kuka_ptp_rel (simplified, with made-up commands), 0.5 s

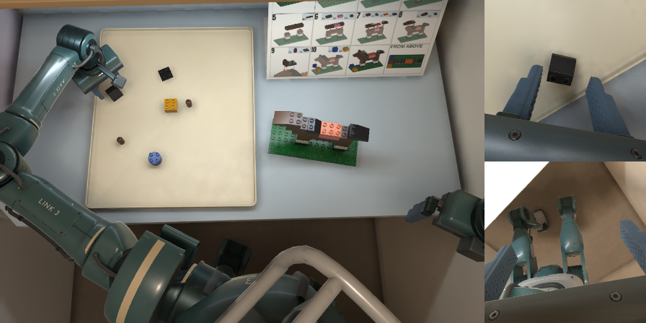R joints -20 140 57 112 -38 91 -123, 316 -170 376, 0 0 -100, 0 -100 0, 110. L joints 104 87 -116 81 -87 78 -120, 377 592 64, 1 0 -100, -92 38 -1, 48. Torso joints 315. Base. Camera 112 84 1028, 24 12 -96, 45 -89 0

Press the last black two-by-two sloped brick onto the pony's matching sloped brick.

R: PTP_REL {A1 0.04, A2 -0.05, A3 0.01, A4 0.05, A5 0.00, A6 0.01, A7 0.02}
L: PTP_REL {A1 -4.91, A2 -3.04, A3 -1.99, A4 -4.36, A5 2.97, A6 -6.39, A7 -2.55}
